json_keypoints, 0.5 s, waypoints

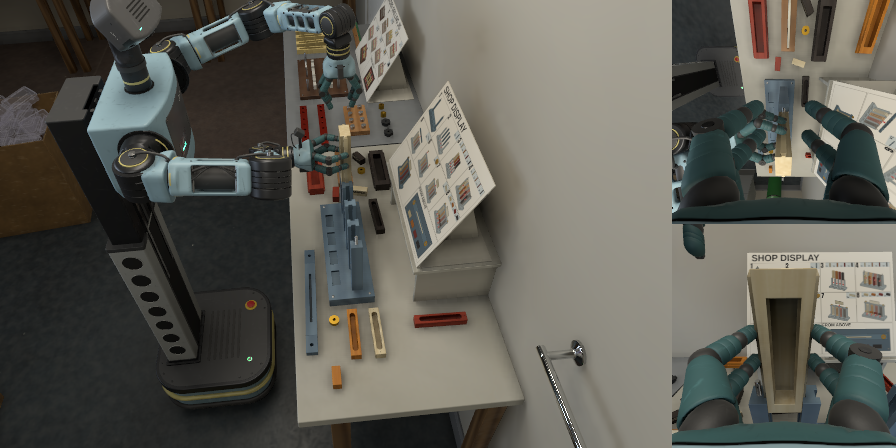R 526 0 294, 100 -1 0, -1 -100 0, 51, tips 19 -34 130, 19 34 131, -19 34 131, -19 -34 131. L 533 103 394, 0 0 -100, 100 0 0, 42, tips 19 29 132, 19 -29 131, -19 -29 131, -19 29 131. Base. Camera 439 -1088 1180, 4 68 -73, 99 -9 -4
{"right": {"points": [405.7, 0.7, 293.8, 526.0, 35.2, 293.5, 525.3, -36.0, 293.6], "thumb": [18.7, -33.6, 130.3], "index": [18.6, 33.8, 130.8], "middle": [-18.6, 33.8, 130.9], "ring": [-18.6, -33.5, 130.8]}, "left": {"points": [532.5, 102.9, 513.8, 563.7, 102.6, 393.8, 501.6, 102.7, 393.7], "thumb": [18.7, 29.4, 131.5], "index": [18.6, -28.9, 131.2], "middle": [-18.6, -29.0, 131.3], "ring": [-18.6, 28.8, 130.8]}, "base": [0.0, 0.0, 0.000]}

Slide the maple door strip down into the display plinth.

{"right": {"points": [405.7, -0.2, 293.9, 526.0, 26.9, 293.7, 525.5, -29.5, 293.7], "thumb": [18.7, -9.4, 124.3], "index": [18.6, -6.1, 115.0], "middle": [-18.6, -7.0, 114.0], "ring": [-18.6, 6.3, 115.2]}, "left": {"points": [533.1, -1.3, 487.4, 564.1, -1.8, 367.4, 502.0, -1.4, 367.4], "index": [18.6, -29.1, 131.2], "middle": [-18.6, -28.9, 131.4], "ring": [-18.6, 28.9, 130.8]}, "base": [0.0, 0.1, 0.000]}
